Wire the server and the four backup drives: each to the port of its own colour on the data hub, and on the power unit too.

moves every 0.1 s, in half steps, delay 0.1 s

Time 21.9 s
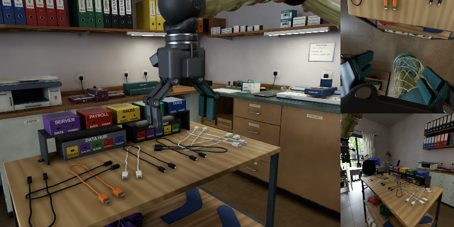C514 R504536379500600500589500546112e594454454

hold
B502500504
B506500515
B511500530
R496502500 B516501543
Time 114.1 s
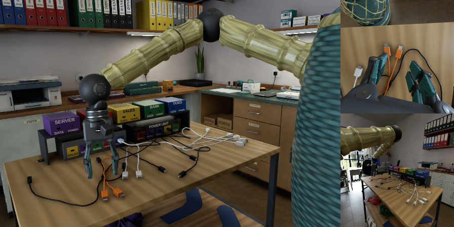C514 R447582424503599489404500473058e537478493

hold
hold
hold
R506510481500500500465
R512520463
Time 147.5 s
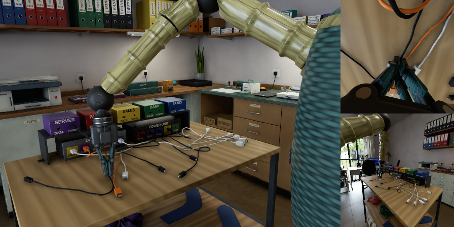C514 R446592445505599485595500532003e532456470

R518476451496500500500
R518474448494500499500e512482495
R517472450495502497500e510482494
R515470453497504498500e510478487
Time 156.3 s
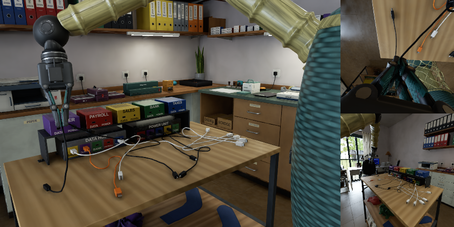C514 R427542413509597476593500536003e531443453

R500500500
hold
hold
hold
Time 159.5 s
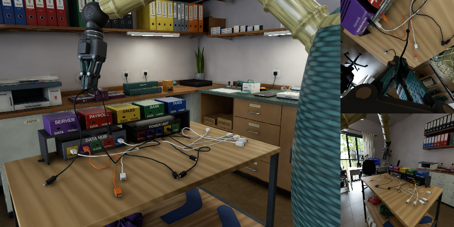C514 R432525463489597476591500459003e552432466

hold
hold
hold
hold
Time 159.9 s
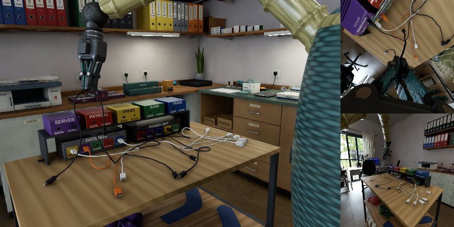C514 R432525463489597476591500459003e552432466

hold
hold
hold
hold
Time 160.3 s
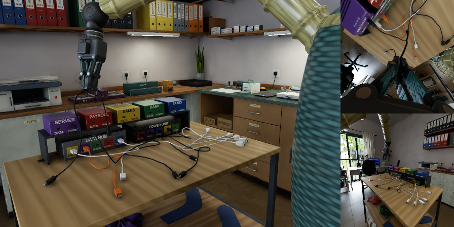C514 R432525463489597476591500459003e552432466

hold
hold
hold
hold
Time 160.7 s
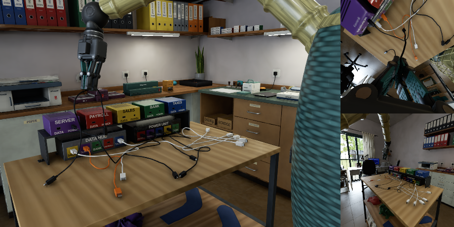C514 R432525463489597476591500459003e552432466

hold
hold
hold
hold
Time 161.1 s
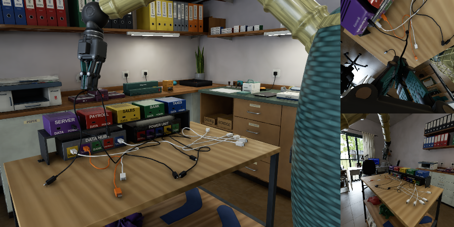C514 R432525463489597476591500459003e552432466

hold
hold
hold
hold
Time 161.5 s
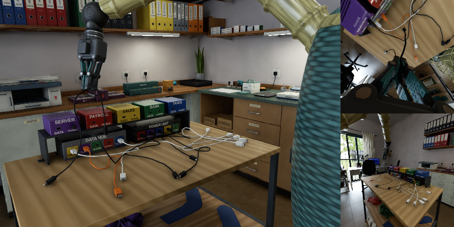C514 R432525463489597476591500459003e552432466

hold
hold
hold
hold
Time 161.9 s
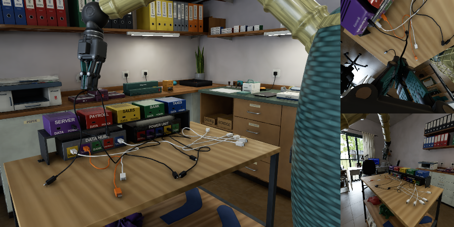C514 R432525463489597476591500459003e552432466

hold
hold
hold
hold
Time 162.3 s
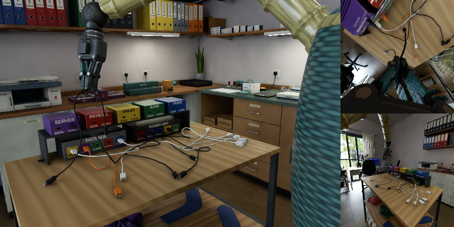C514 R432525463489597476591500459003e552432466

hold
hold
hold
R500474496
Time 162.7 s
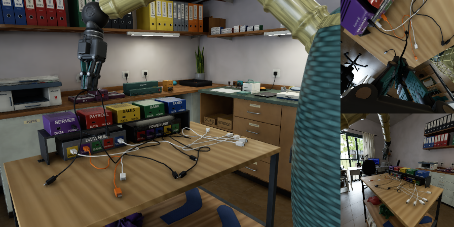C514 R432525463489597476591500459003e552432466

R502448492500498500500
R503432483500492500500
R502434471500488500500e508488486
R494458449501476498500e494498485
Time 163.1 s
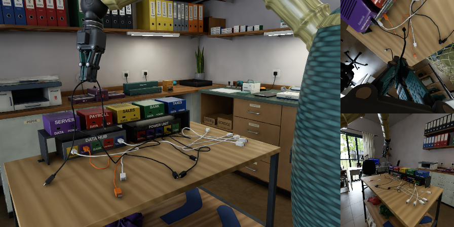C514 R432515461489597476592501462003e554429464

R489484425501464498500e478506483
R485500412500460500500e470510481
R485506409498458499500e465514480
R485510412498460499500e462516479
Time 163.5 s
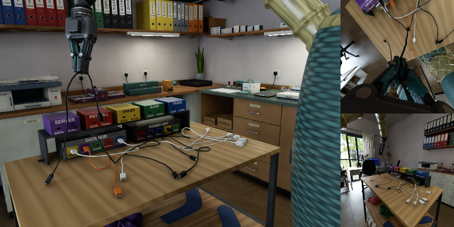C514 R430510446496597475599500485003e551430460

R486516414500460500500e463516477
R490534423500466500500
R493554434498474499500
R497570452497484501500
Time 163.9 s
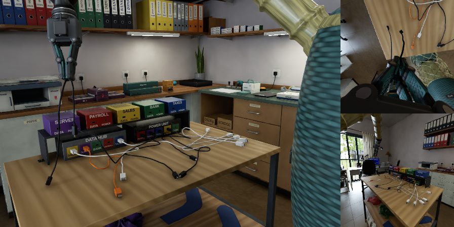C514 R427514427504597475599500514003e542433454

R501582466499490502500
R502584471499492502500e477524503
R501582473500494500500e475528504
R501572478500496500500e477524501
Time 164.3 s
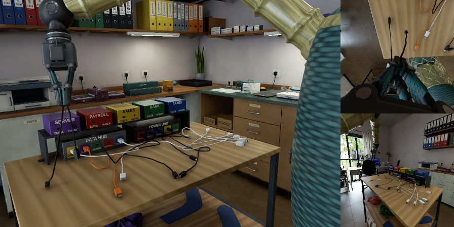C514 R427532418506597475597500524003e536438453

R501556482500496500500e480518498
R501530489e489510499
Re498502499
hold
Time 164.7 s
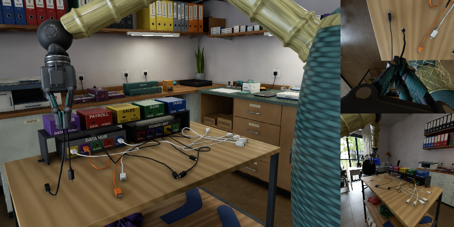C514 R427544415507597475596500527003e532443453

R500498500
hold
hold
hold
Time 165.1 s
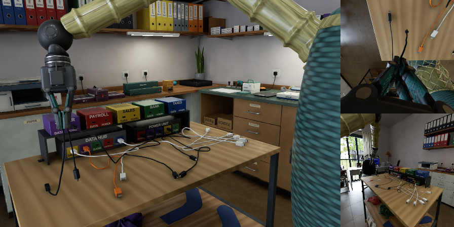C514 R427544415507597475596500527003e532443453

hold
hold
hold
hold
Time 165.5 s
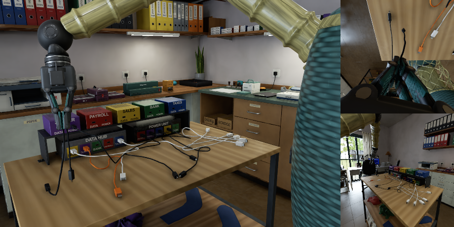C514 R427544415507597475596500527003e532443453

hold
hold
hold
hold
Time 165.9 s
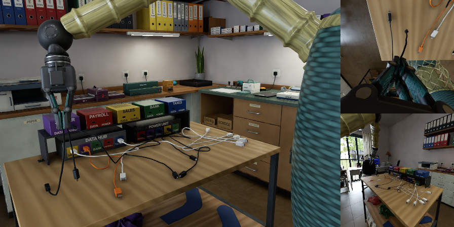C514 R427544415507597475596500527003e532443453

hold
hold
hold
hold
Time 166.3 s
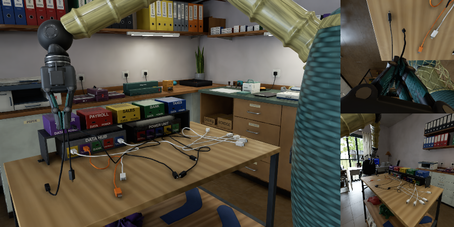C514 R427544415507597475596500527003e532443453

hold
hold
hold
hold
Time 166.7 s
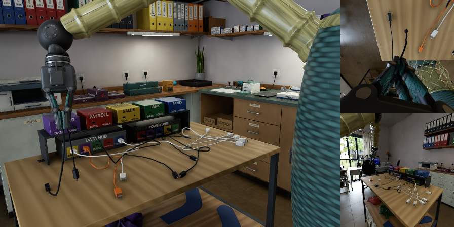C514 R427544415507597475596500527003e532443453

R489510515500494500500
R479520534500488500500
R470532545500484500500
R473536544500482500500
